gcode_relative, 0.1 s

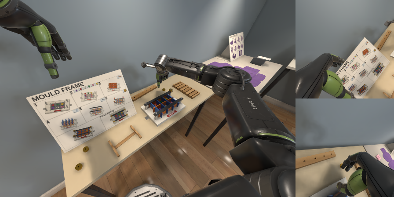R 660 -280 133, -1 0 -100, 87 -49 -1, 38, tips 15 20 125, 24 74 126, 6 73 125, -10 40 66, -21 39 60. L 443 127 424, 0 0 -100, -100 0 0, 96, tips 15 12 123, 21 -106 124, 4 -106 125, -13 -107 122, -28 -104 102. Base. Camera 103 -25 550, 70 -22 -68, -29 -96 0

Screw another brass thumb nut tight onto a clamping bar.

T1 G91 G1 X-0.9 Y2.2 Z1.3 A-0.1 B0.0 C0.0 S38.0
T2 G91 G1 X-0.8 Y2.5 Z0.0 A-0.2 B0.0 C0.0 S96.0
M100 (base) 2.4 -4.9 0.0
